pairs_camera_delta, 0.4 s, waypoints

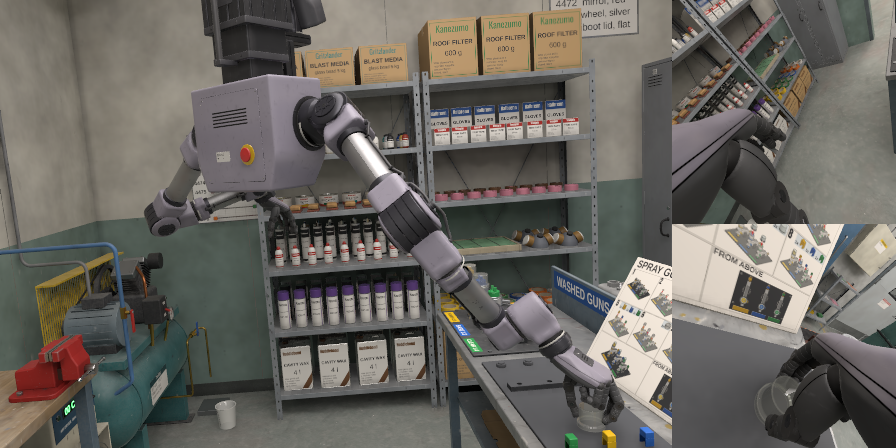R 500 370 1068, 7 99 13, 87 0 -50, 37, tips 14 20 124, 23 72 125, 5 72 125, -11 40 60, -27 38 55. L -190 28 1922, 8 99 13, -64 15 -76, 96, tips 15 12 123, 26 -105 124, 5 -106 125, -16 -106 122, -40 -102 103. Base. Camera 583, -8 -99 -13

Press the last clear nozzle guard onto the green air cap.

R: position x=-5 y=-38 z=+26 rotation rx=+0.0 ry=-0.1 rz=+0.1 grip=-15 thumb thumb_x=+3 thumb_y=+26 thumb_z=-7 index index_x=-1 index_y=-13 index_z=-3 middle middle_x=+0 middle_y=-14 middle_z=-4 ring ring_x=+0 ring_y=+1 ring_z=-3 little little_x=+0 little_y=+1 little_z=-2 | L: position x=+0 y=+0 z=+0 | base forward=+0 left=+0 turn_left=+0.0
